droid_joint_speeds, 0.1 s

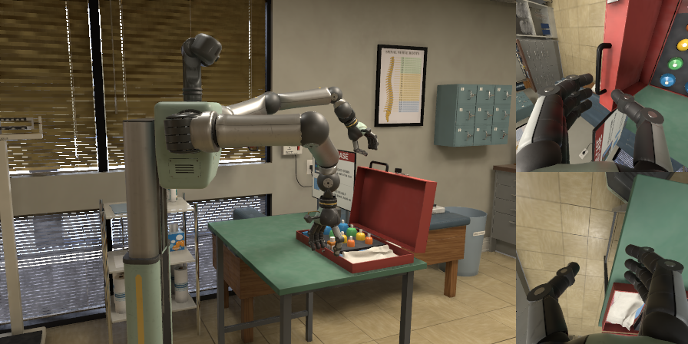R joints 94 9 -114 89 -67 4 44, 510 -13 145, 0 0 -100, -59 80 -1, 69, tips 0 -44 145, 23 42 146, 0 43 146, -23 43 147. L joints 113 48 -111 57 -63 -6 121, 769 546 427, 57 25 -78, -72 -30 -62, 28, tips 0 23 145, 23 -22 147, 0 -22 146, -23 -22 146. Torso joints 838. Base. Camera 309 -1429 631, -3 99 -15, 100 2 0

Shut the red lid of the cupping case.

[0.00, 0.00, 0.00, 0.00, 0.00, 0.00, 0.00, 0.44, 0.000, 0.000, 0.000, 0.000, 0.000, 0.000, 0.000, 0.000, 0.000, 0.000, 0.000, 0.000, -0.23, -0.17, -0.01, -0.43, 0.22, 0.14, -0.14, 0.78, 0.000, 0.000, 0.000, 0.000, 0.000, 0.000, 0.000, 0.000, 0.000, 0.000, 0.000, 0.000, 0.000, 0.000, 0.000, 0.00]
